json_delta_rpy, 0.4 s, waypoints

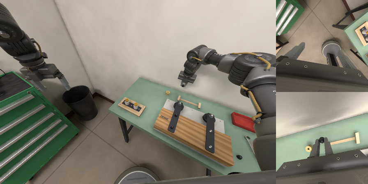R 683 -420 968, 20 -15 -97, -60 -80 0, 16. L 506 382 1145, 0 0 -100, 0 -100 0, 110. Base. Camera 132 -6 1454, 71 -5 -70, -7 -100 0

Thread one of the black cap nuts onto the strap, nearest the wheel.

{"right": {"position": {"x": -0.3, "y": 0.0, "z": 0.2}, "grip": 0.08}, "left": {"position": {"x": -0.2, "y": -0.5, "z": 0.1}}, "base": {"forward": 0.0, "left": 0.0, "turn_left": -13.2}}
